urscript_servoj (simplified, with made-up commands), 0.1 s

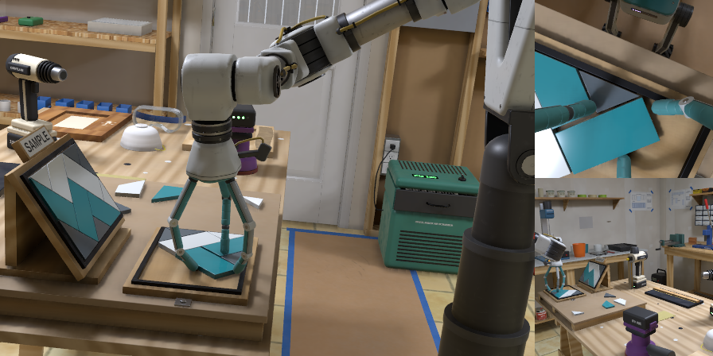R joints 57 15 -82 98 63 -98 2, 465 39 75, -11 -8 -99, 19 98 -10, 67, tips 0 -40 199, 34 20 199, -35 20 200. Torso joints 487. Base. Camera 450 1139 534, -4 -96 -28, -100 2 9
servoj([0.9917, 0.2631, -1.4362, 1.7104, 1.1080, -1.7110, 0.0315])
rq_move(157)
set_thumb([0.000, -0.040, 0.199])
set_index([0.034, 0.020, 0.199])
set_middle([-0.035, 0.020, 0.200])
set_torso([0.487])
set_base([0.000, 0.000, 0.0000])

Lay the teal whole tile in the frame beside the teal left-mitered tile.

servoj([0.9937, 0.2580, -1.4359, 1.7012, 1.1092, -1.7103, 0.0280])
rq_move(158)
set_index([0.035, 0.020, 0.199])
